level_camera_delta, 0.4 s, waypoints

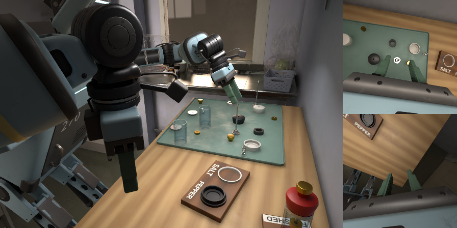R -80 230 292, 0 100 0, 29 0 -96, 39. L 222 299 790, 43 87 -24, -49 0 -87, 50. Base. Camera 1272, -2 41 91, 100 5 0

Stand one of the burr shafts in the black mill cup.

R500500500500500500500 L499542499500500500479 B500500500
